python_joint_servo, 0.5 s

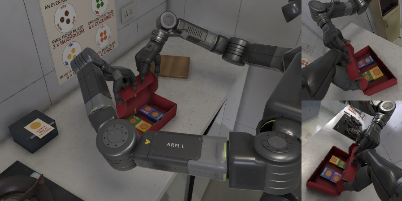R joints 72 25 -47 73 95 -85 -42, 542 -72 164, -8 15 -99, 11 98 15, 41, tips 13 6 124, 15 80 125, 6 44 70, -10 41 62, -21 40 56. L joints 84 23 -68 62 114 -80 -55, 550 51 164, -10 -14 -98, 4 99 -15, 44, tips 17 -6 124, 15 -87 125, 6 -44 74, -9 -40 66, -22 -39 59. Torso joints 276. Base. Camera 14 676 777, 45 -65 -62, -82 -57 0
right.servo_j([1.256, 0.433, -0.818, 1.267, 1.665, -1.486, -0.735])
right.gripper.move(0.041)
right.move_thumb(0.013, 0.006, 0.124)
right.move_index(0.015, 0.080, 0.125)
right.move_middle(0.006, 0.044, 0.070)
right.move_ring(-0.010, 0.041, 0.062)
right.move_little(-0.021, 0.040, 0.056)
left.servo_j([1.471, 0.408, -1.193, 1.075, 1.997, -1.396, -0.964])
left.gripper.move(0.044)
left.move_thumb(0.017, -0.006, 0.124)
left.move_index(0.015, -0.087, 0.125)
left.move_middle(0.006, -0.044, 0.074)
left.move_ring(-0.009, -0.040, 0.066)
left.move_little(-0.022, -0.039, 0.059)
torso.move(0.276)
base.move(0.000, 0.000, 0.000)

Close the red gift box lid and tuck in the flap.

right.servo_j([1.261, 0.420, -0.815, 1.251, 1.674, -1.487, -0.731])
right.gripper.move(0.029)
right.move_thumb(0.015, 0.011, 0.125)
right.move_index(0.015, 0.081, 0.125)
right.move_middle(0.006, 0.044, 0.072)
right.move_ring(-0.010, 0.040, 0.064)
right.move_little(-0.021, 0.040, 0.058)
left.servo_j([1.473, 0.391, -1.187, 1.051, 2.008, -1.407, -0.970])
left.gripper.move(0.030)
left.move_thumb(0.017, -0.013, 0.124)
left.move_index(0.015, -0.088, 0.125)
left.move_ring(-0.010, -0.040, 0.066)
left.move_little(-0.021, -0.039, 0.059)
